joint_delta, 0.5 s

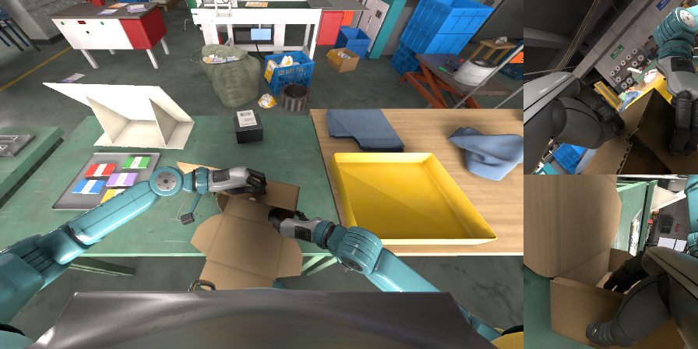R joints -5 36 -38 134 18 -42 -60, 344 -78 869, 76 6 -64, -8 100 1, 50, tips 15 15 124, 21 78 126, 3 82 126. L joints 31 43 -50 117 99 -32 -53, 375 7 963, 12 -64 -76, -12 75 -65, 0, tips 14 -51 121, 22 -56 126, 3 -55 126. Torso joints 332. Base. Head 0 54. Camera 131 0 1378, 58 0 -81, 0 -100 0

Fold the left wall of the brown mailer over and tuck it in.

R483444516490434473524497t500500500i500500500m500493500 L500495494491496497499501t502503501i499507498m501504499 B500500500 E499500
